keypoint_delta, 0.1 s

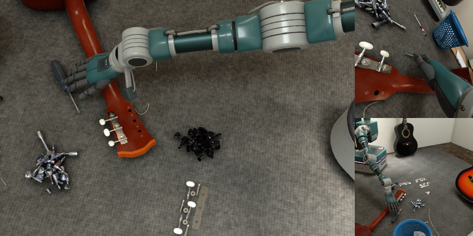R -107 984 599, 12 98 16, -99 12 -1, 31, tips 56 104 74, 26 143 97, 2 155 100, -18 145 98, -39 122 87. Camera 1004, 7 88 46, 100 -8 0

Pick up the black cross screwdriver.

R500497490511495497521500496t501501500i500500500m503495505r500499500l500502497
